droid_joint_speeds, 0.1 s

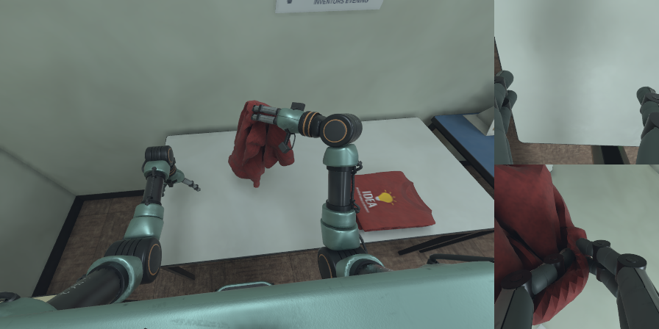R joints 13 0 124 42 -78 -74, 567 -84 501, 67 66 -34, -32 68 66, 2, tips 0 -10 146, 12 7 147, -12 12 148. L joints 24 0 68 0 -92 90, 544 238 140, 0 0 -100, 0 -100 0, 126, tips 0 75 145, 12 -74 147, -12 -74 147. Torso joints 888. Base. Head -6 54. Camera 127 -7 879, 58 -6 -81, -10 -100 0

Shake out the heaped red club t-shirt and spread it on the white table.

[-0.01, 0.00, 0.03, 0.00, -0.01, 0.01, 1.00, 0.000, 0.000, 0.000, 0.000, 0.000, 0.000, 0.000, 0.000, 0.000, -0.44, -0.01, 0.67, 0.22, 0.19, -0.38, 0.00, 0.000, -0.030, 0.010, 0.000, 0.025, 0.010, 0.000, 0.025, 0.010, 0.000, 0.000, 0.000, 0.00, 0.00, 0.00]
